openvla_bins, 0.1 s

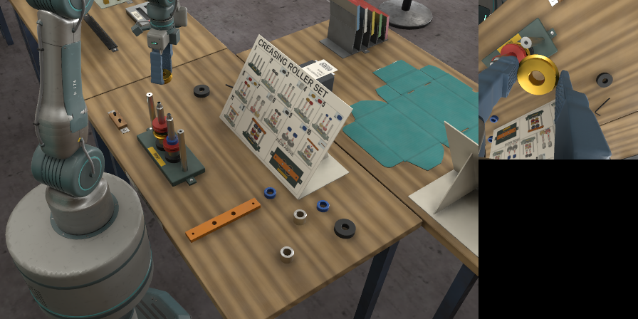R -216 -264 1504, -3 71 70, 26 -67 69, 55. Base. Camera 1111, 0 -70 -71

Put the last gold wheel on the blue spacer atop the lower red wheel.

134 140 114 126 146 147 132 128 128 128
